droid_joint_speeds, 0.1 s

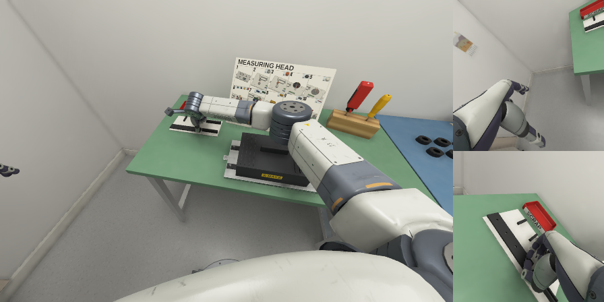R joints 81 9 -92 60 52 -63 63, 722 -7 11, 0 -1 -100, 100 -2 0, 0, tips 18 35 106, 19 54 108, 6 44 72, -10 40 64, -21 39 58. L joints 127 105 -104 128 75 -83 35, 395 455 188, 0 1 -100, -98 -20 0, 96, tips 15 12 123, 23 -106 124, 7 -106 126, -10 -41 66, -22 -39 59. Torso joints 619. Base. Head -13 49. Camera 126 -18 507, 64 -15 -76, -23 -97 0

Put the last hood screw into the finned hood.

[0.08, 0.02, 0.06, 0.05, 0.05, -0.10, -0.05, 1.00, 0.000, 0.000, 0.000, 0.000, 0.000, 0.000, 0.000, 0.000, 0.000, 0.000, 0.000, 0.000, 0.000, 0.000, 0.000, 0.00, -0.01, -0.01, -0.01, 0.00, 0.01, 0.00, 0.00, 0.000, 0.000, 0.000, 0.000, 0.000, 0.000, 0.000, 0.000, 0.000, 0.000, 0.000, 0.000, 0.000, 0.000, 0.000, 0.000, 0.000, 0.000, 0.00, 0.00, 0.00]
